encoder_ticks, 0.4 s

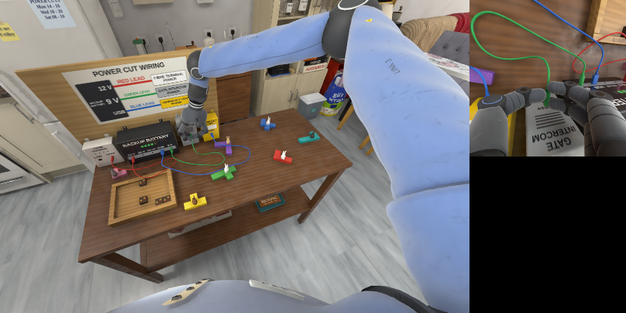R joints 102 5 -111 87 -54 17 65, 762 232 94, -5 28 -96, -36 89 28, 2, tips 0 -14 159, 15 8 161, -15 12 160. Torso joints 664. Base. Head 2 48. Camera 137 1 677, 66 2 -75, 3 -100 0
3206,2107,780,3040,1435,2244,2786,2,0,-14,159,15,8,161,-15,12,160,664,0,0,2048,2066,2600

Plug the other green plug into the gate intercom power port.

3183,2084,754,3009,1449,2249,2774,0,0,2,149,15,-6,153,-15,-1,153,663,0,0,2048,2066,2600
